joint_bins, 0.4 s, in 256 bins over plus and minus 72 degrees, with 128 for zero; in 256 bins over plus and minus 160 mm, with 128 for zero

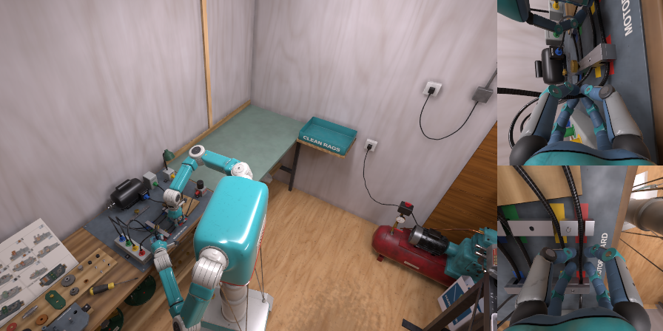R joints 77 42 -85 111 79 -76 -30, 379 -119 903, 0 1 -100, -45 90 1, 21, tips 0 -17 123, 17 0 123, 0 18 123, -18 0 123. L joints 10 21 -37 116 -151 38 -134, 426 21 919, 59 -73 -33, -74 -33 -59, 9, tips 0 11 123, 10 0 122, 0 -11 122, -12 0 123. Torso joints 494. Base. Camera -221 782 2226, 16 -74 -65, -97 -24 4

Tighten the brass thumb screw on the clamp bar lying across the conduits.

131 129 130 129 132 126 123 51 128 125 128 131 128 128 128 131 128 125 128 128 128 128 128 128 128 128 128 0 128 128 128 128 128 128 128 128 128 128 128 128 128 128 128 128
